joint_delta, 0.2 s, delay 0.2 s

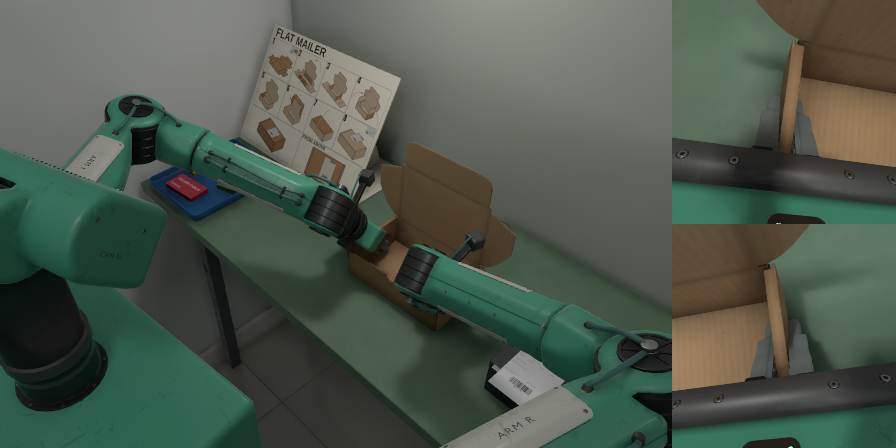R joints 96 27 -112 105 -133 69 -83, 676 -96 26, 65 -6 -75, -9 -100 0, 9. L joints 94 33 -109 103 48 -61 82, 695 113 25, 64 -6 -77, -9 -100 0, 9. Torso joints 518. Base. Camera -17 -411 826, 57 51 -65, 65 -76 -3

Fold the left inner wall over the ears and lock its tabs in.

R500500500499501499499521 L499500500502494499503558
